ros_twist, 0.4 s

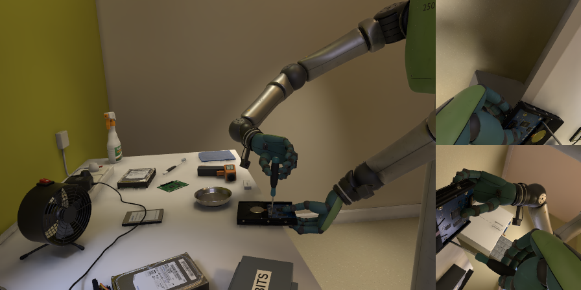R 571 -9 132, 43 87 -23, -90 43 -8, 12, tips 12 30 126, 21 58 124, 4 57 123, -12 66 122, -27 70 109. L 527 -25 4, 84 -54 -6, -5 -18 98, 10, tips 16 -30 126, 22 -57 124, 5 -54 121, -12 -53 120, -28 -62 109. Camera 878 607 373, -25 -94 -24, -96 27 -4

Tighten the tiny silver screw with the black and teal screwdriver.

right_twist: {linear: {x: 0.003, y: 0.004, z: 0.000}, angular: {x: 0.02, y: 0.04, z: -0.54}}
right_gripper: {position: 0.000}
right_thumb: {thumb_x: 0.000, thumb_y: 0.000, thumb_z: 0.000}
right_index: {index_x: 0.000, index_y: 0.000, index_z: 0.000}
right_middle: {middle_x: 0.000, middle_y: 0.000, middle_z: 0.000}
right_ring: {ring_x: 0.000, ring_y: 0.000, ring_z: 0.000}
right_little: {little_x: 0.000, little_y: 0.000, little_z: 0.000}
left_twist: {linear: {x: 0.000, y: 0.000, z: 0.000}, angular: {x: 0.00, y: 0.00, z: 0.00}}
left_gripper: {position: 0.000}
left_thumb: {thumb_x: 0.000, thumb_y: 0.000, thumb_z: 0.000}
left_index: {index_x: 0.000, index_y: 0.000, index_z: 0.000}
left_middle: {middle_x: 0.000, middle_y: 0.000, middle_z: 0.000}
left_ring: {ring_x: 0.000, ring_y: 0.000, ring_z: 0.000}
left_little: {little_x: 0.000, little_y: 0.000, little_z: 0.000}
